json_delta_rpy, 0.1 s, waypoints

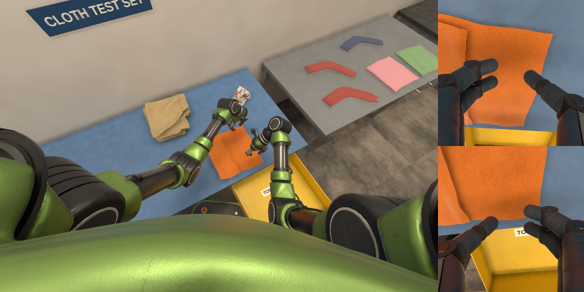R 439 -159 910, 0 0 -100, 50 -87 0, 30, tips 0 -24 146, 12 23 146, -12 23 147. L 597 -55 910, 1 0 -100, 53 -85 1, 30, tips 0 24 146, 12 -23 146, -12 -23 146. Base. Head 5 66. Camera 93 4 1740, 40 4 -91, 9 -100 0

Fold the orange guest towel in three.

{"right": {"position": {"x": 2.0, "y": -7.7, "z": -24.7}, "rotation": {"roll": -0.1, "pitch": 0.1, "yaw": -0.4}, "thumb": {"thumb_x": 0.0, "thumb_y": -0.1, "thumb_z": 0.0}, "index": {"index_x": 0.0, "index_y": 0.2, "index_z": 0.1}, "middle": {"middle_x": 0.0, "middle_y": 0.4, "middle_z": 0.1}}, "left": {"position": {"x": 7.3, "y": -9.7, "z": -25.0}, "rotation": {"roll": 0.4, "pitch": 0.7, "yaw": 0.0}, "thumb": {"thumb_x": 0.0, "thumb_y": -0.1, "thumb_z": 0.0}, "index": {"index_x": 0.0, "index_y": 0.2, "index_z": 0.0}, "middle": {"middle_x": 0.0, "middle_y": 0.1, "middle_z": 0.1}}, "base": {"forward": -0.1, "left": 0.3, "turn_left": 0.0}, "head": {"pan": -1.0, "tilt": -0.7}}
